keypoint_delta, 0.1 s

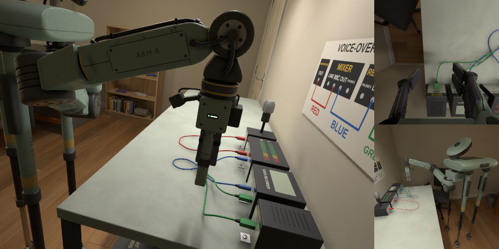R 67 228 373, 0 100 -1, 21 0 98, 70. Base. Camera 381, 5 36 93, 99 -14 0

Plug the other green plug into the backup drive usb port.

R496496500497500502497499502 B500500500
